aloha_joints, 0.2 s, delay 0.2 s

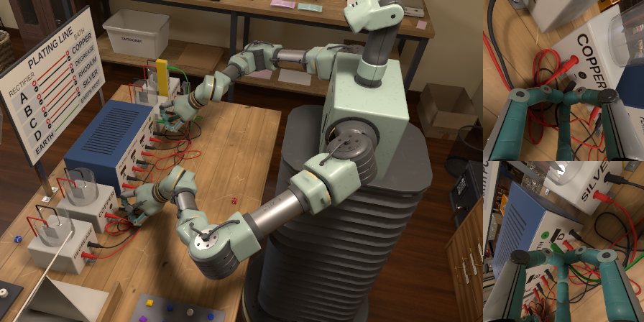R joints 70 31 -81 107 59 -98 -73, 625 -117 963, 71 0 -71, -71 0 -71, 1, tips 0 -7 130, 9 4 133, -9 4 133. L joints 66 44 -88 104 45 -74 -82, 626 225 886, 71 0 -70, 70 0 71, 2, tips 0 7 130, 9 -4 132, -9 -3 133. Torso joints 407. Base. Camera 194 903 1829, 11 -71 -69, -98 -20 6
[1.145, 0.766, -1.539, 1.809, 0.781, -1.290, -1.438, 0.01, 0.000, 0.007, 0.130, 0.009, -0.004, 0.132, -0.009, -0.003, 0.133, 1.229, 0.537, -1.420, 1.870, 1.038, -1.707, -1.279, 0.01, 0.000, -0.007, 0.130, 0.009, 0.004, 0.133, -0.009, 0.004, 0.133, 0.407, 0.000, 0.000, 0.000]

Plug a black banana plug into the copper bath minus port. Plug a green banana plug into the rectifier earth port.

[1.148, 0.759, -1.538, 1.788, 0.781, -1.270, -1.452, 0.00, 0.000, 0.005, 0.129, 0.000, 0.000, 0.126, 0.001, 0.000, 0.126, 1.228, 0.535, -1.417, 1.849, 1.029, -1.682, -1.297, 0.00, 0.000, -0.005, 0.130, 0.001, 0.001, 0.128, -0.001, 0.001, 0.128, 0.407, 0.000, 0.000, 0.000]
